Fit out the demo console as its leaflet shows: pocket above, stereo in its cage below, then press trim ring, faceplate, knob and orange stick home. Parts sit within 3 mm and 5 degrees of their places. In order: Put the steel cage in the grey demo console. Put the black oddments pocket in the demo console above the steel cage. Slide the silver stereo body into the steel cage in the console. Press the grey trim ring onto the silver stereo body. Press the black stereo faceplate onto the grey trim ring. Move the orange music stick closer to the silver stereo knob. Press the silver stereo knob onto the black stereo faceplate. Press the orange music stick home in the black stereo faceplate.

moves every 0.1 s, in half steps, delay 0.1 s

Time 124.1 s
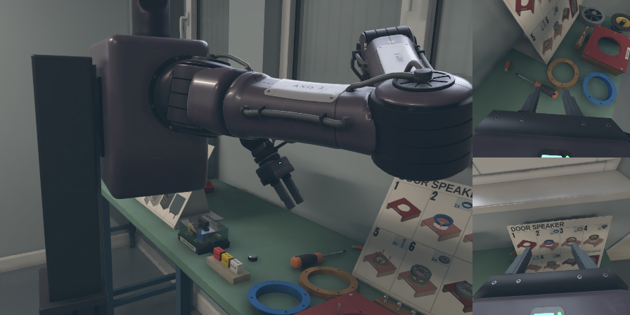C512 R601541447567562541553500415080e545513347 L543586499552579467446500416045e452513571

L543516521
L566526532
L582532540500502500500
L593534546
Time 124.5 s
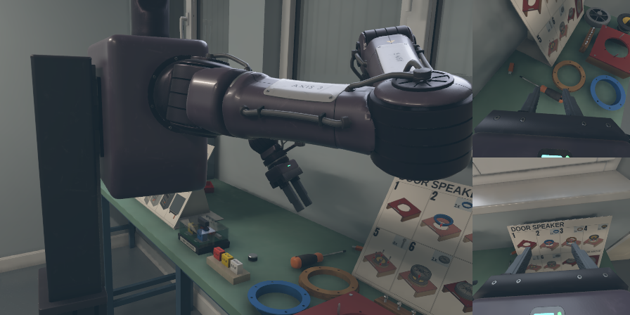C512 R601541447567562541553500415080e545513347 L554590505552579466445500416045e460515569

L597536549
L599536549e576514467
L597536549e577512461
L597534549500500498500
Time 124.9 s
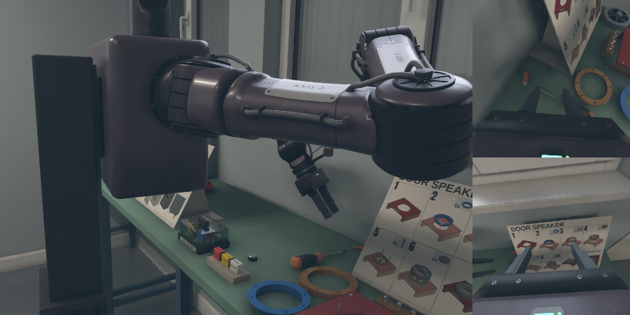C512 R601541447567562541553500415080e545513347 L576599515551579466445500417045e476518562

L589536544500502500500
L566540528
L539546513
L520546501
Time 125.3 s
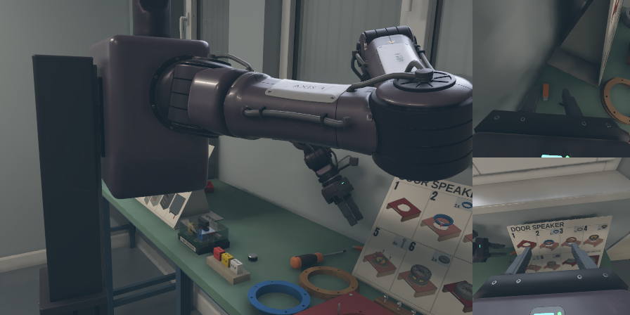C512 R601541447567562541553500415080e545513347 L594608523550579465443499418045e489524551

L508540497
L500524496
L498506500
hold
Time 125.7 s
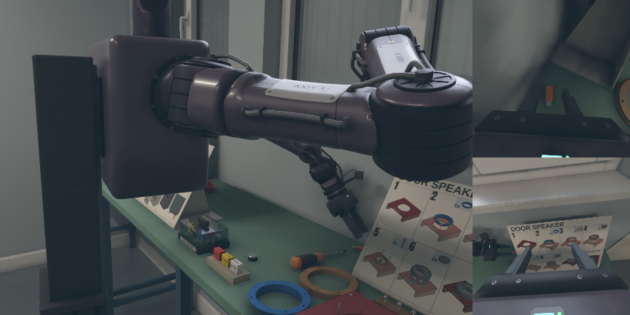C512 R601541447567562541553500415080e545513347 L596615522551579465444500417045e491527548

hold
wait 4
L498514502500496500500
L500530502500494498500
L500532500500496498500
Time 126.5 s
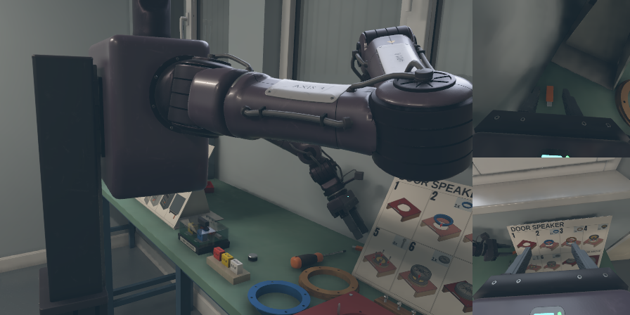C512 R601541447567562541553500415080e545513347 L597617522551579466445500416045e492529547

L500526502
L498526502500498500500
L496522500
L496512500
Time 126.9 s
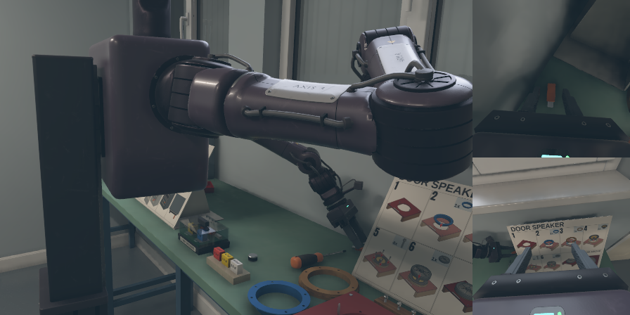C512 R601541447567562541553500415080e545513347 L597624522552579467447500415045e493533544

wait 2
L496498500500500500460
L496498500500500500460
L496498500500500500460
hold
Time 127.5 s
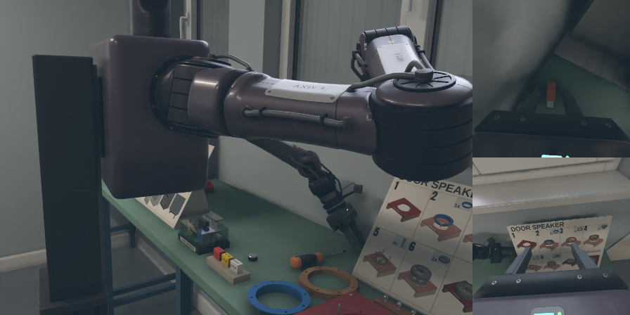C512 R601541447567562541553500415080e545513347 L597625522552579467447500415045e493533544

hold
L496498502500500500469
hold
hold
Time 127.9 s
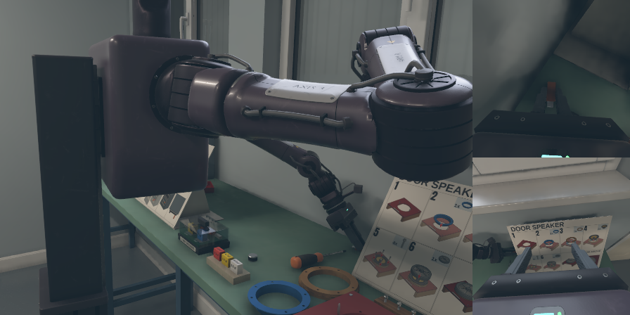C512 R601541447567562541553500415080e545513347 L597625522552579467447500415017e493533544

L498498500
hold
hold
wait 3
R483514515494490502496 L494478500
